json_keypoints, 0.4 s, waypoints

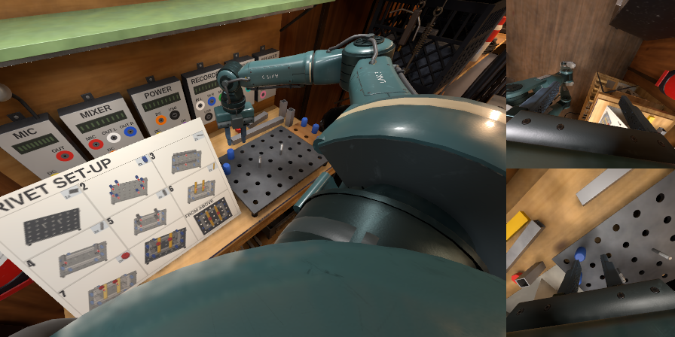R 462 -407 123, 0 0 -100, -53 -85 0, 37. L 273 309 213, 1 -1 -100, 100 -7 1, 110. Base. Head -49 48. Camera 81 -59 552, 44 -50 -74, -75 -66 0
{"right": {"points": [461.9, -406.9, 243.1, 477.3, -383.0, 123.1, 447.0, -431.2, 123.1]}, "left": {"points": [271.3, 310.2, 332.6, 337.4, 304.9, 213.3, 207.7, 314.0, 212.0]}, "base": [0.0, 0.0, 0.000], "head": [-0.850, 0.840]}

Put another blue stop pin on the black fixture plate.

{"right": {"points": [411.2, -492.0, 247.5, 411.0, -464.6, 127.3, 412.5, -521.6, 127.8]}, "left": {"points": [271.4, 309.7, 332.8, 337.5, 304.5, 213.5, 207.8, 313.6, 212.0]}, "base": [-0.2, 0.0, 0.000]}
